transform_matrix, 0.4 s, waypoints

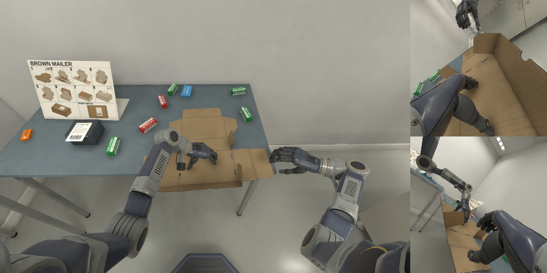R 462 -284 90, 24 65 -72, 28 67 69, 58, tips 15 10 125, 21 83 125, 4 83 125, -12 84 122, -27 86 109. L 512 14 15, 1 -2 -100, -24 97 -2, 96, tips 15 13 123, 21 -106 124, 5 -105 124, -13 -107 122, -28 -104 102. Base. Head 0 50. Camera 109 -1 690, 64 0 -77, 0 -100 0
right matrix: -0.930 0.276 0.244 0.462 0.368 0.667 0.648 -0.284 0.016 0.692 -0.722 0.090; gripper: 0.058; thumb: 0.015 0.010 0.125; index: 0.021 0.083 0.125; middle: 0.004 0.083 0.125; ring: -0.012 0.084 0.122; little: -0.027 0.086 0.109
left matrix: -0.970 -0.245 0.015 0.512 -0.245 0.969 -0.019 0.014 -0.010 -0.022 -1.000 0.015; gripper: 0.096; thumb: 0.015 0.013 0.123; index: 0.021 -0.106 0.124; middle: 0.005 -0.105 0.124; ring: -0.013 -0.107 0.122; little: -0.028 -0.104 0.102
base: 0.000 0.000 0.000
head: 0.001 0.872

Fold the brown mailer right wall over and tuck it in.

right matrix: -0.951 0.204 0.231 0.474 0.308 0.635 0.709 -0.292 -0.002 0.745 -0.667 0.036; thumb: 0.015 0.011 0.125
left matrix: -0.970 -0.244 0.003 0.511 -0.244 0.970 -0.001 0.015 -0.002 -0.002 -1.000 0.008; thumb: 0.015 0.012 0.123; middle: 0.004 -0.107 0.126; ring: -0.012 -0.106 0.122; little: -0.028 -0.104 0.103
